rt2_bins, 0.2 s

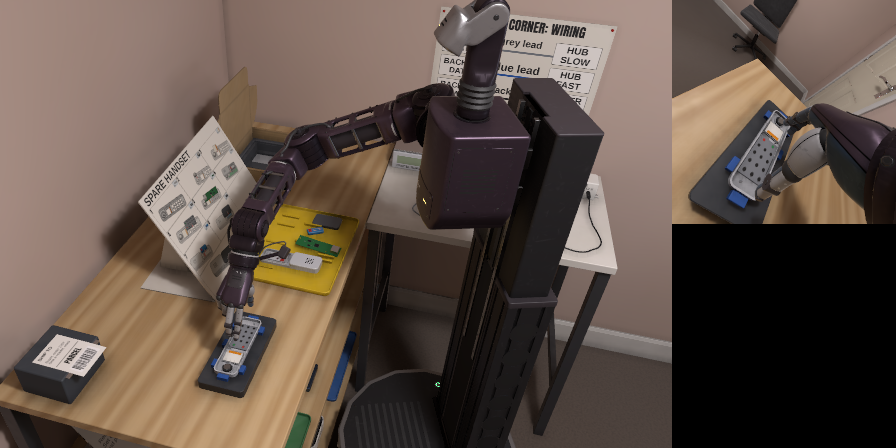R 497 81 84, 2 -1 -100, 34 94 0, 81, tips 12 -10 103, 19 88 105, 5 80 106, -8 34 56, -18 33 50. Base. Camera 410 964 1003, -9 -79 -60, -100 9 4

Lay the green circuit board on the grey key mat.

0 128 128 128 128 128 128 0 128 128 128 128 128 128 128 132 128 128 128 128 128 128 128 128 128 128
